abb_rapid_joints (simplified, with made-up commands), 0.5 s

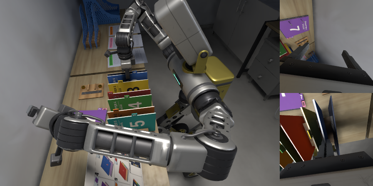R joints 144 41 -117 120 -51 83 74, 325 -144 168, 0 0 -100, -12 -99 0, 3. L joints -43 140 52 71 -19 47 -105, 600 164 331, 53 -69 -49, 64 -6 77, 110. Torso joints 241. Base. Camera 382 503 728, -12 -67 -74, -97 23 -5
T_ROB_R: MoveAbsJ [143.8,40.6,-116.6,120.0,-50.6,82.5,73.9], v10, fine, tool0;
T_ROB_R: g_MoveTo 3.3;
T_ROB_L: MoveAbsJ [-42.8,140.3,52.4,71.5,-19.4,47.5,-104.7], v10, fine, tool0;
T_ROB_L: g_MoveTo 110.0;
Set_torso [241.0];
Set_base [0.0,0.0,0.0];

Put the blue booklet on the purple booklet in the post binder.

T_ROB_R: MoveAbsJ [151.0,36.5,-110.2,102.1,-40.2,99.0,67.7], v300, fine, tool0;
T_ROB_R: g_MoveTo 0.0;
Set_base [-0.2,-0.1,0.0];
